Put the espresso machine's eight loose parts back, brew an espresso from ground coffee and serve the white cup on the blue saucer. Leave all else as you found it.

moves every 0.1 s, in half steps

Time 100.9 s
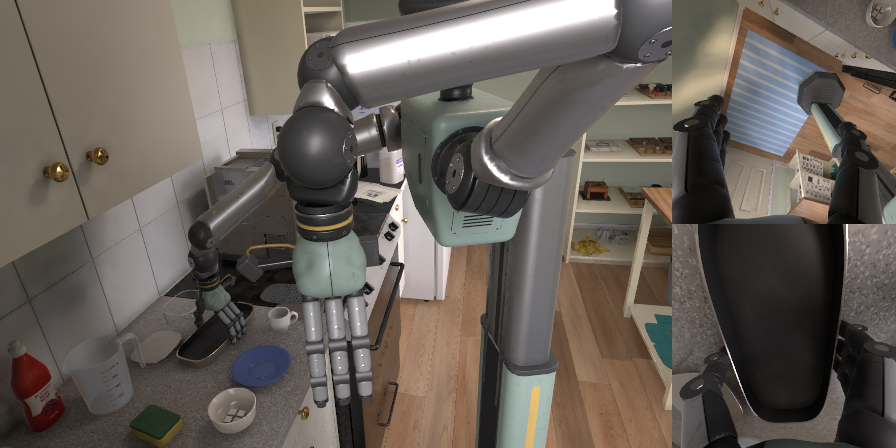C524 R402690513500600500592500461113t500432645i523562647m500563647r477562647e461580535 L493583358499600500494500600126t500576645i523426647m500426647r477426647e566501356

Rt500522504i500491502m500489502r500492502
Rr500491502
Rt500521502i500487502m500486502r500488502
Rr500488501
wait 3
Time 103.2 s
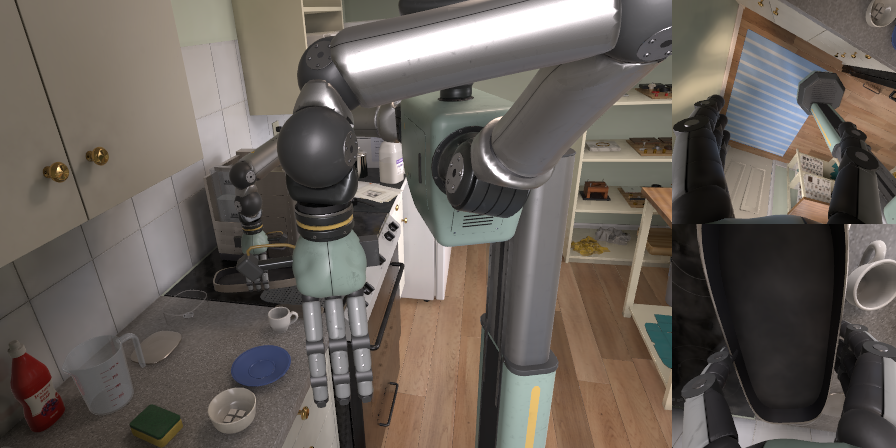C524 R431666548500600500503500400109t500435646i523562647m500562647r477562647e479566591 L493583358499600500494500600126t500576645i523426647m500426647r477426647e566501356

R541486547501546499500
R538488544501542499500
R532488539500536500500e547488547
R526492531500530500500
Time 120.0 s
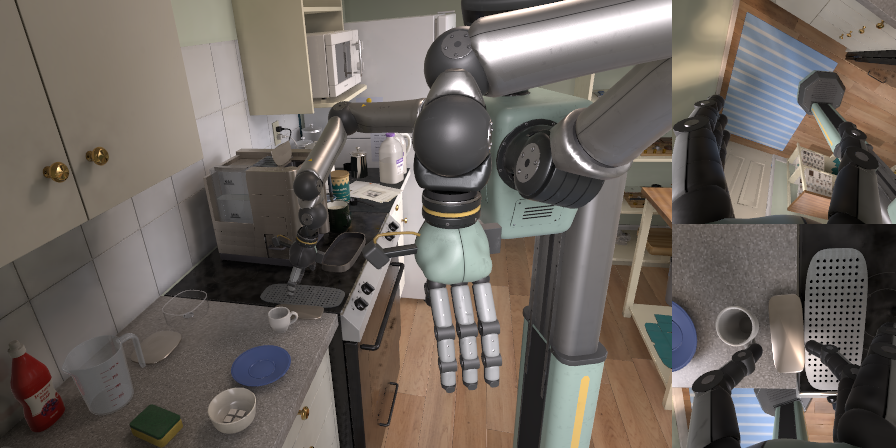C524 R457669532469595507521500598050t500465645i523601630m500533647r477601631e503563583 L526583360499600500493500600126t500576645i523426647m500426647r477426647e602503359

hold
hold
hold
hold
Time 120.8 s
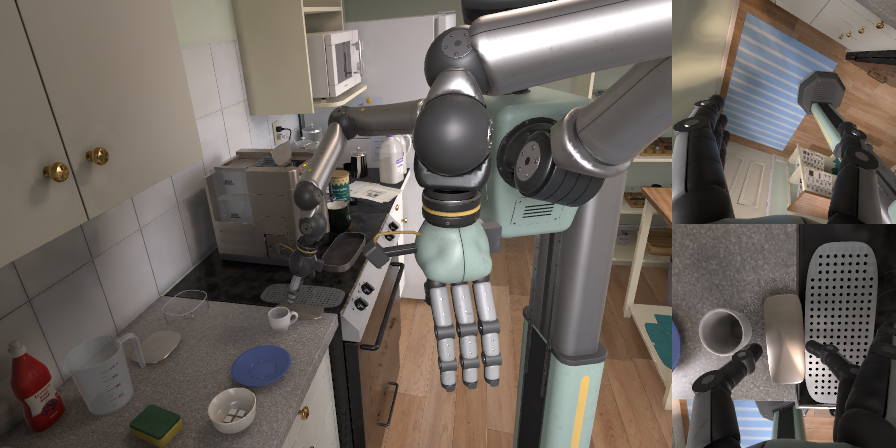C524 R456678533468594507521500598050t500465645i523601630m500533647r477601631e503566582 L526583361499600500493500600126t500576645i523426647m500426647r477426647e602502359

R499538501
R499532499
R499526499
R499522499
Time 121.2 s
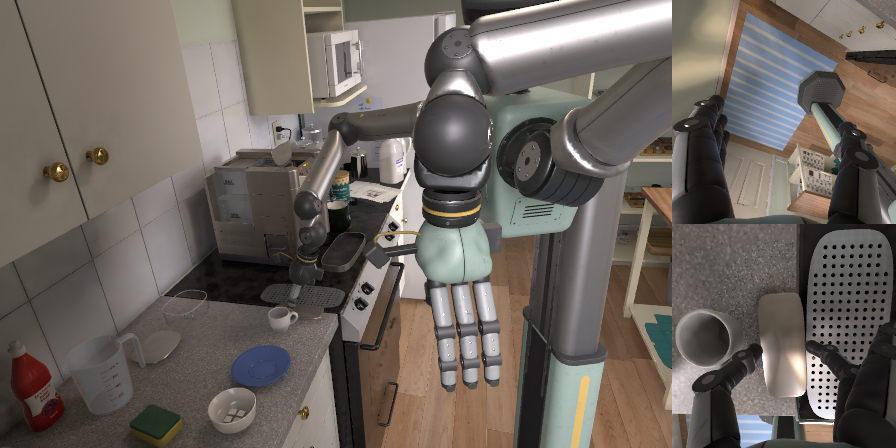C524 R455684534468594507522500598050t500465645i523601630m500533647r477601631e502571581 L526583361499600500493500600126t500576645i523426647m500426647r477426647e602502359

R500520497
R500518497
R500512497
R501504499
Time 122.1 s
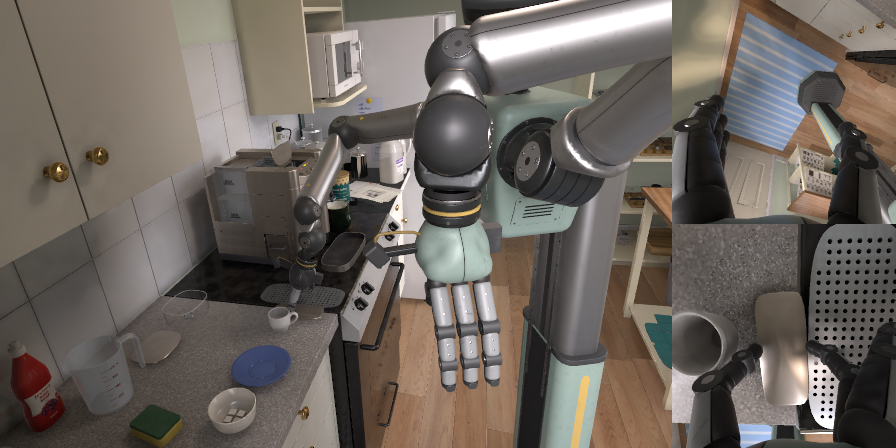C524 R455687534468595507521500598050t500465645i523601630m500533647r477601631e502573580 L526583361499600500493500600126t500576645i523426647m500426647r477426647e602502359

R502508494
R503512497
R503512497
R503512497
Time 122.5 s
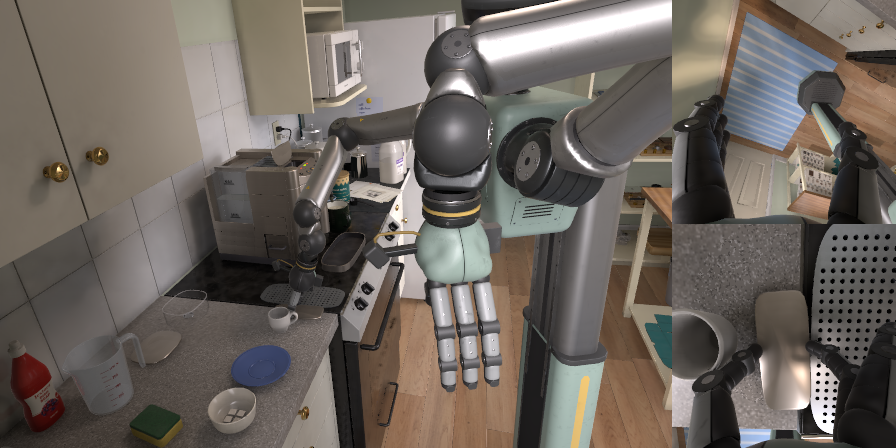C524 R455689533468595507521500598050t500465645i523601630m500533646r477601631e502574579 L526583361499600500493500600126t500576645i523426647m500426647r477426647e602502359

R504512498
R503498497 L504504496
hold
hold
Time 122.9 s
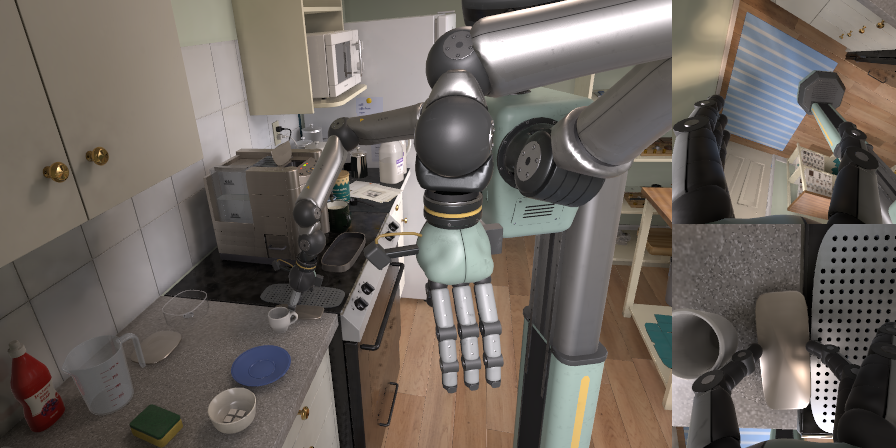C524 R455689533468595507521500598050t500465645i523601630m500533647r477601631e502574579 L526584360499600500493500600126t500576645i523426647m500426647r477426647e602502359

hold
hold
hold
R504502498t500503500m500496500r500502498
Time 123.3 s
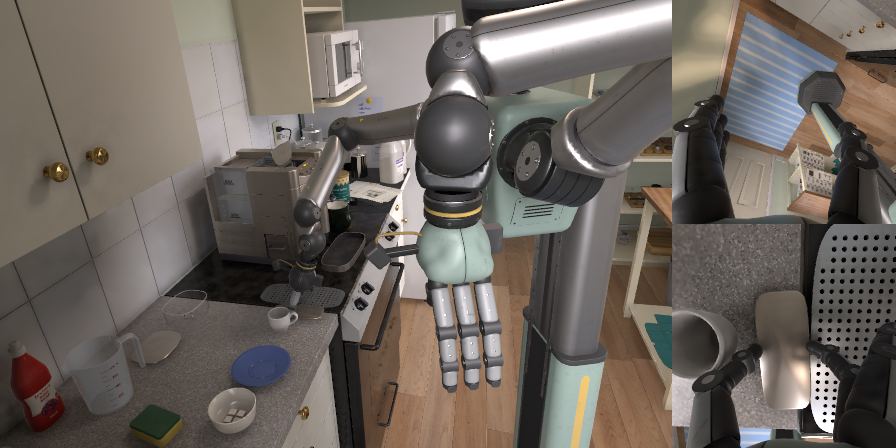C524 R455689533468595507521500598050t500465645i523601630m500533647r477601631e502574579 L527584361499600500493500600126t500576645i523426647m500426647r477426647e602502359

R503504497t500507500m500493500
R503504497t500505500m500495500
R503506497t500505500m500495500
Rt500505500m500495500
Rt500501500
hold
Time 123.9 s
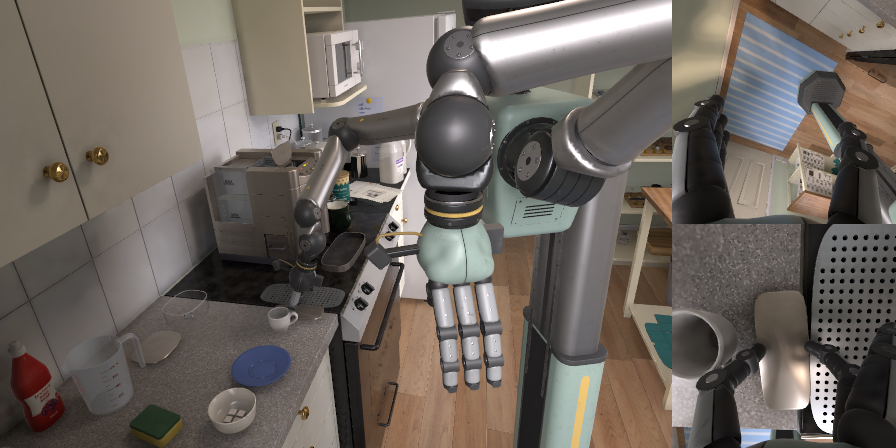C524 R455689533468595507521500598044t500469645i523601630m500531647r477600631e502574579 L527584360499600500493500600126t500576645i523426647m500426647r477426647e602502359

Rm500494500
hold
hold
Rt500501500m500494500
R503504497
hold
R503506497m500493499
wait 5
Rm500497499
Rt500507498i500500499m500489497r500501499
Rt500513496i500497502m500480494r500498502
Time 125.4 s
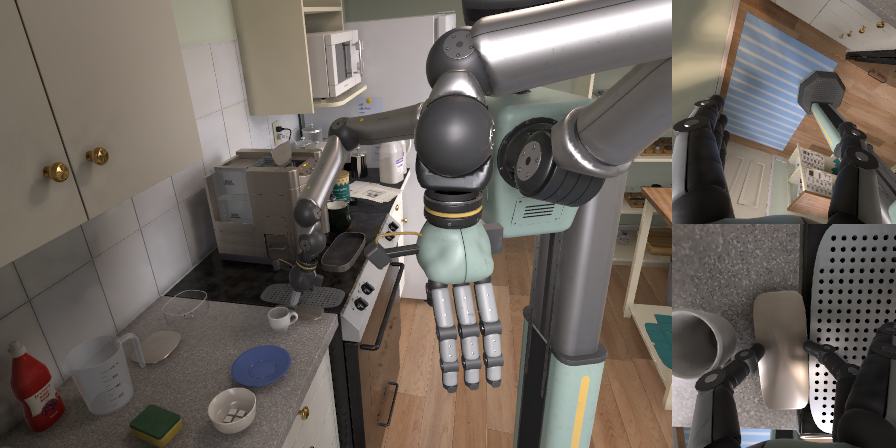C524 R455689534468595507521500598044t500468645i523601631m500530647r477600631e502574579 L527584360499600500493500600126t500576645i523426647m500426647r477426647e602502359

Rt500518495i500495504m500473491r500495504
Ri500494504r500493505
R503506497i500496503r500493505
Ri500498502r500493505
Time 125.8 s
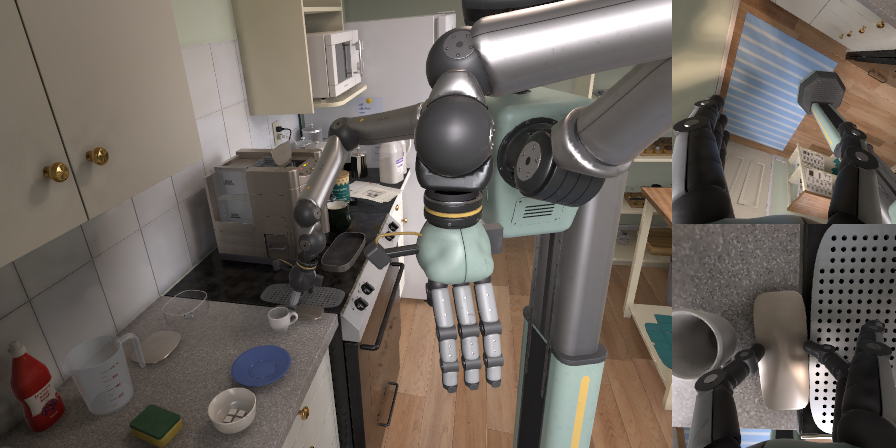C524 R455689534468595507521500598044t500468645i523590639m500530647r477593637e502574579 L527584360499600500493500600126t500576645i523426647m500426647r477426647e602502359

Rr500493504
Ri500500499r500493504
hold
Ri500496502r500494503
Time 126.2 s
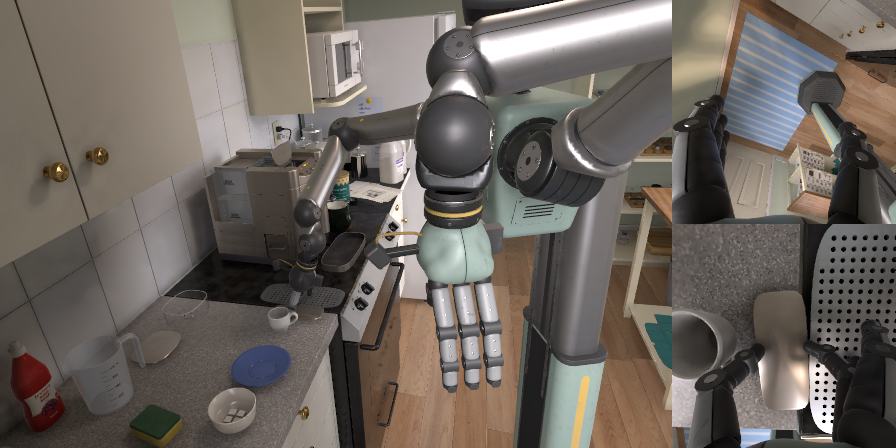C524 R455689534468595507521500598044t500468645i523589640m500530647r477585641e502574579 L527584360499600500493500600126t500576645i523426647m500426647r477426647e602502359

Ri500493504r500494503
hold
Ri500494503r500495502
R503486497
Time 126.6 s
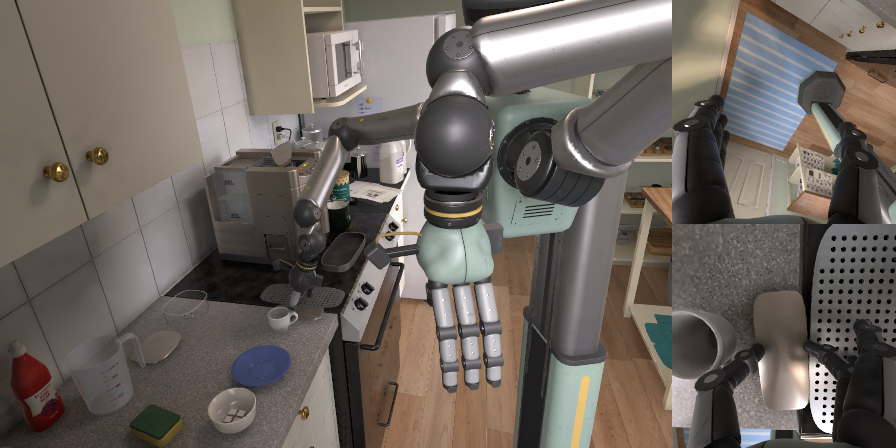C524 R455689534468595507521500598044t500468645i523583643m500530647r477583643e502574579 L527584360499600500493500600126t500576645i523426647m500426647r477426647e602502359

R503462497i500497501r500495502
R501440496i500497501
R502428494
R504430496
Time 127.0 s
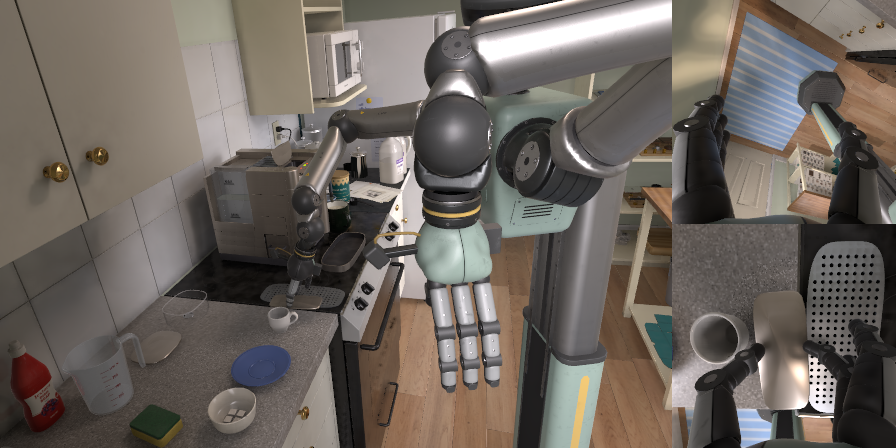C524 R455678534468595507520500598044t500468645i523578645m500530647r477578645e503567582 L526584361499600500493500600126t500576645i523426647m500426647r477426647e602502359

R503440497
R501460499
R500484497
R501498496
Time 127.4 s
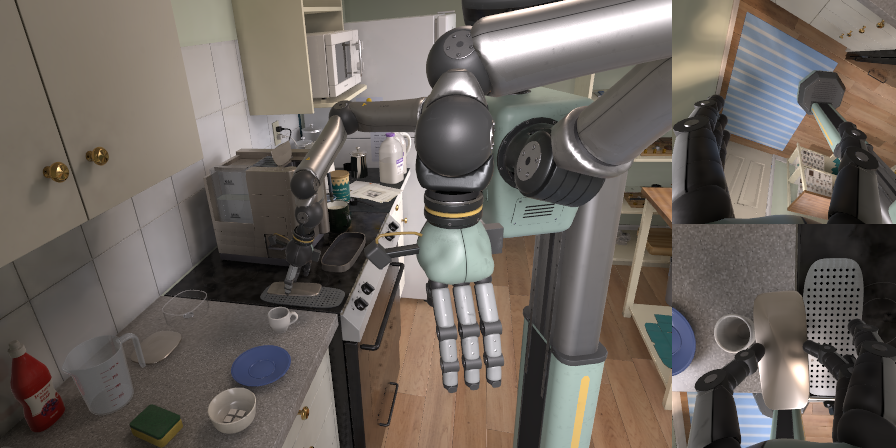C524 R455669534468595507521500598044t500468645i523578645m500530647r477578645e503563584 L527584360499600500493500600126t500576645i523426647m500426647r477426647e602502359

hold
hold
B503499500
B512496500
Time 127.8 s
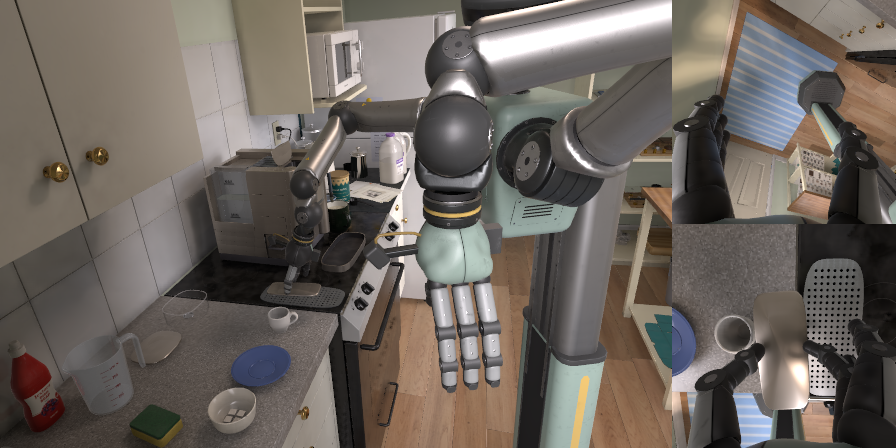C524 R454669534468595507521500598044t500468645i523578645m500530647r477578645e503563584 L526583361499600500493500600126t500576645i523426647m500426647r477426647e602502359

B525492500
B536488501
B542485501
B543485501
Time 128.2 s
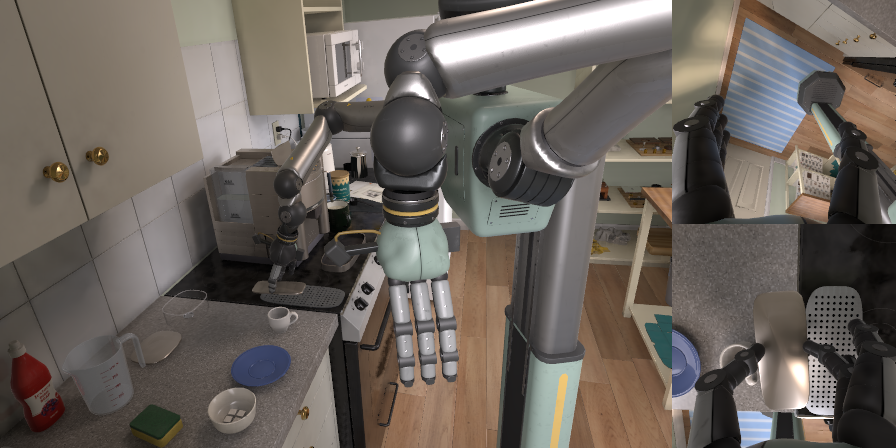C524 R440669537468595507520500598044t500468645i523578645m500530647r477578645e489563587 L512584364499600500493500600126t500576645i523426647m500426647r477426647e587502363

B540487500
B531490500
B519493500
hold
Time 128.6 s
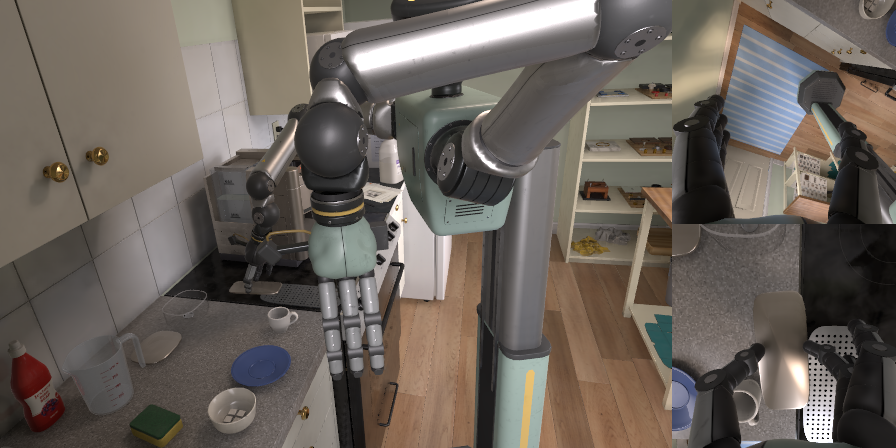C524 R425669541469595507520500598044t500468645i523578645m500530647r477578645e474562591 L496584368500600500493500600126t500576645i523426647m500426647r477426647e575503366

hold
hold
hold
hold
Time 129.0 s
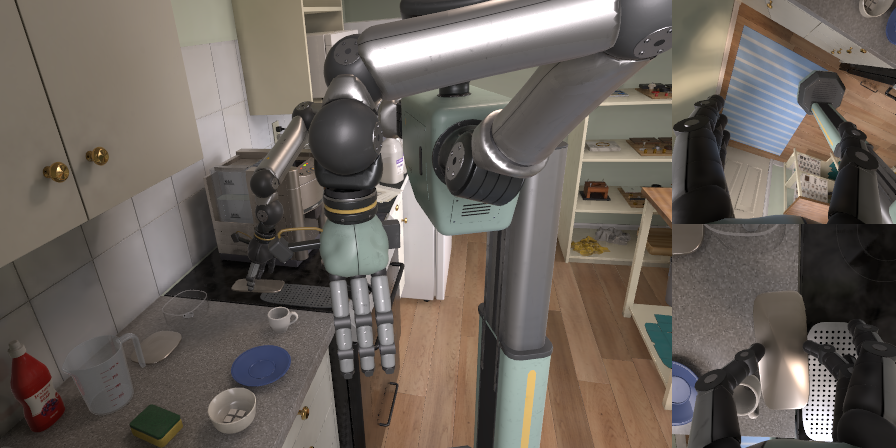C524 R427668541468594507520500598044t500468645i523578645m500530647r477578645e474563591 L500583368499600500493500600126t500576645i523426647m500426647r477426647e574502366

hold
hold
hold
hold
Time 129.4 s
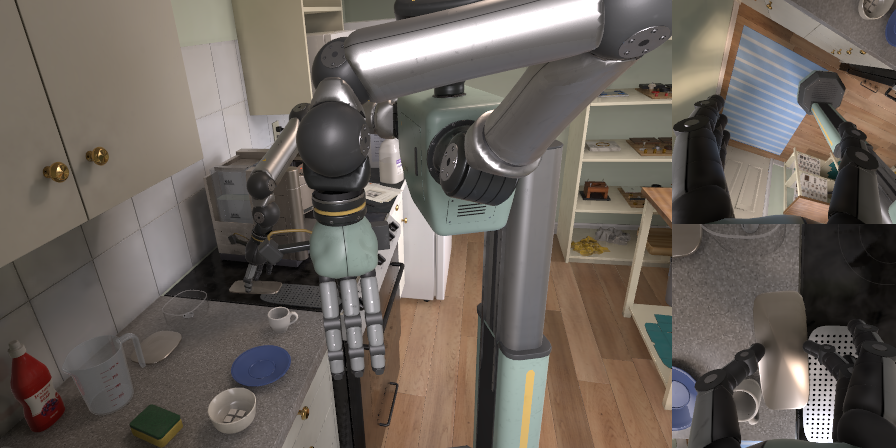C524 R425669541469595507520500598044t500468645i523578645m500530647r477578645e474563591 L497584368500600500493500600126t500576645i523426647m500426647r477426647e574502366

hold
R493456502 L504504496
R479412508500502500500
R474396512500504500500
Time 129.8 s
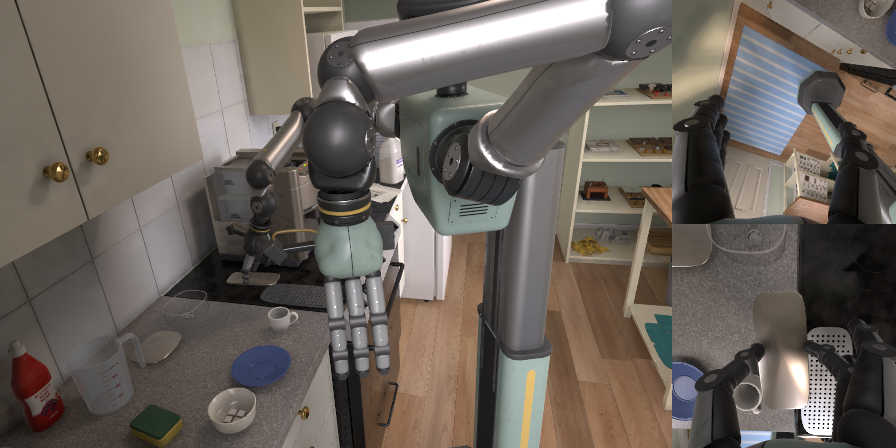C524 R424662541468594507520500598044t500468645i523578645m500530647r477578645e475558593 L498584368499600500493500600126t500576645i523426647m500426647r477426647e574502366

R477396514
R480396517500502500500
R479398521500504500500
R478400528e530442524
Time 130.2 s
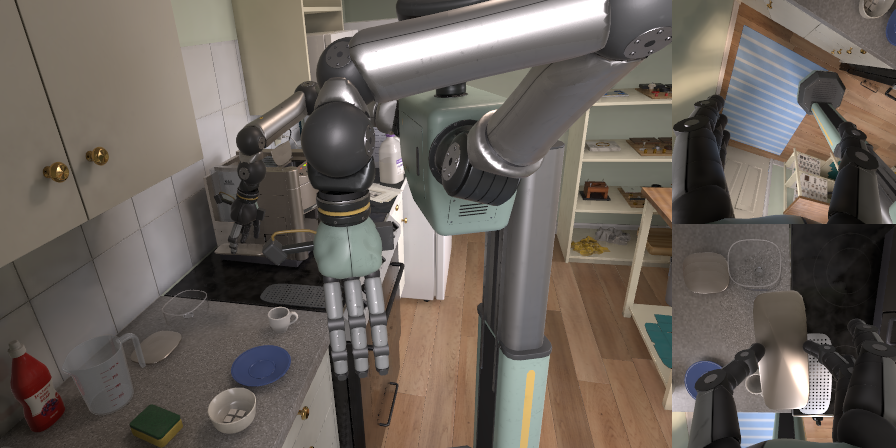C524 R418636547468594507523500597044t500468645i523578645m500530647r477578645e479547596 L498584368499600500493500600126t500576645i523426647m500426647r477426647e574503366

R478404534501502499500e534438525
R477406538e537442525
R477408547500504500500e540444524
R478414555e543448524
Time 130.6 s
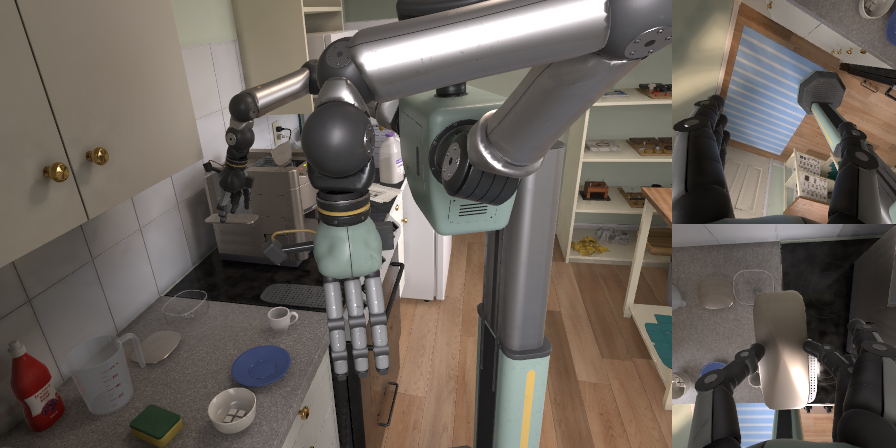C524 R412616556468595508525500597044t500468645i523578645m500530647r477578645e485532598 L498584368499600500493500600126t500576645i523426647m500426647r477426647e574502366

R478420564500504500500e541462526
R480430573
R481438582503502500500
R483448589503504500500
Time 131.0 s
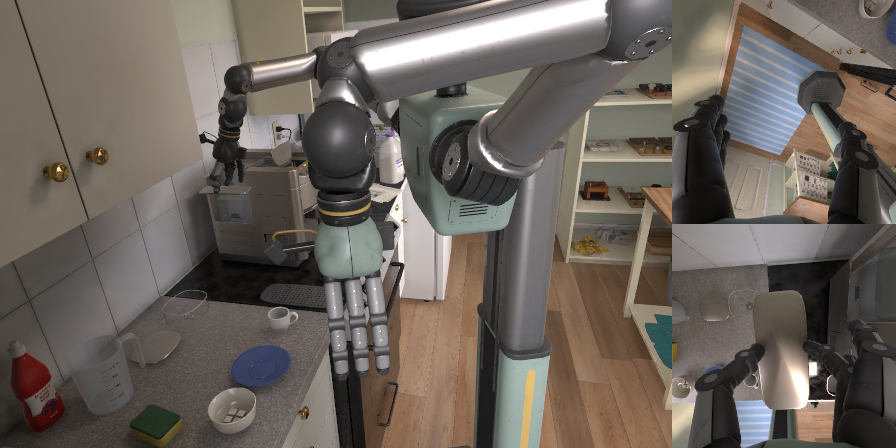C524 R407600572469595509527500596044t500468645i523578645m500530647r477578645e491525601 L498584368499600500493500600126t500576645i523426647m500426647r477426647e574503366

R485458593
R488468596500502500500
R489472600500504500500
R491478601501504501500
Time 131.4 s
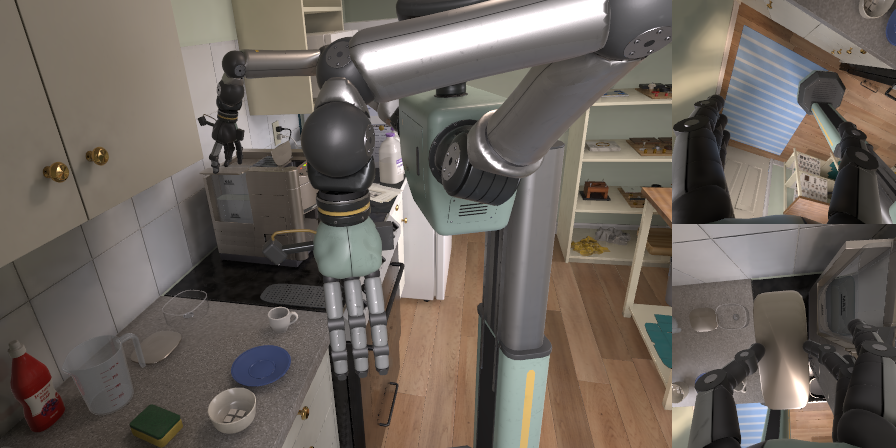C524 R404592594469595509529500596044t500468645i523578645m500530647r477578645e496525605 L498584368499600500493500600126t500576645i523426647m500426647r477426647e574503366

R489480603e506506511
R489486600501502501500e496504502
R489490597501504501500
R494506583
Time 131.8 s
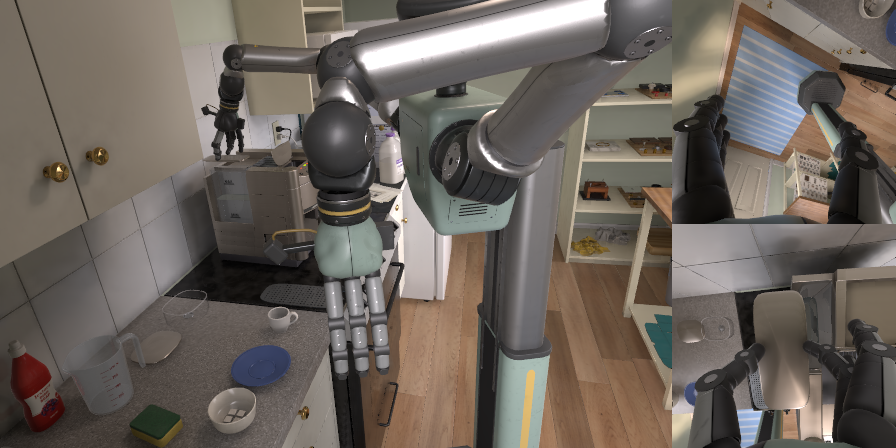C524 R400589617469595510531500595044t500468645i523578645m500530647r477578645e496525606 L498584368499600500493500600126t500576645i523426647m500426647r477426647e574503366

R496520565
R498530538501502501500
R502536515
R504526501
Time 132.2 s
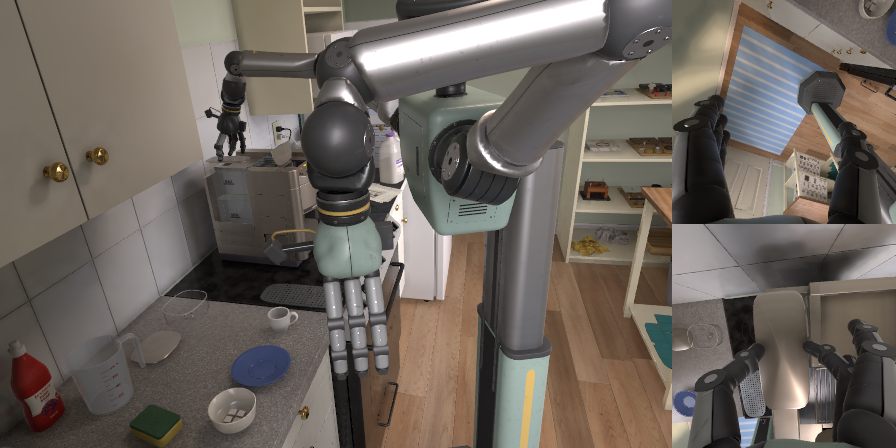C524 R399594628469594511532500595044t500468645i523578645m500530647r477578645e495528607 L498584368499600500493500600126t500576645i523426647m500426647r477426647e574503366

hold
hold
hold
hold
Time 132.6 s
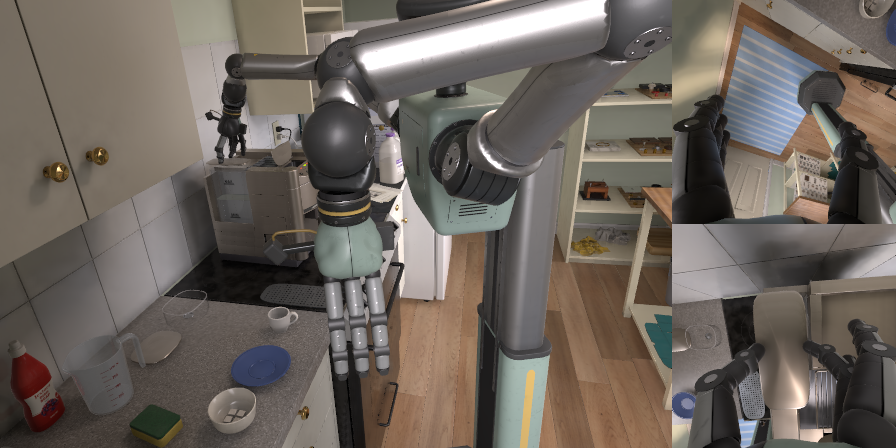C524 R399595628469594511532500595044t500468645i523578645m500530647r477578645e495529607 L498584368499600500493500600126t500576645i523426647m500426647r477426647e574503366

R506504500500502497500
R504506504
R503506505500502497500
R504504504500502497500
